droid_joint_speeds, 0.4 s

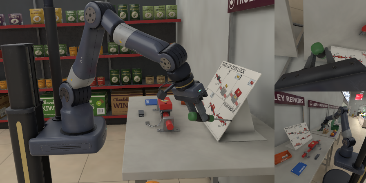R joints 40 36 74 25 57 -81, 534 -294 149, 42 11 -90, -47 88 -11, 33. Torso joints 466. Base. Camera 317 -1100 432, 1 97 -23, 100 -2 -4

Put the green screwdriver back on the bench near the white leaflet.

[0.03, 0.21, 0.40, 0.86, -0.83, -0.04, 0.99, 0.000, 0.000, 0.000, 0.000]
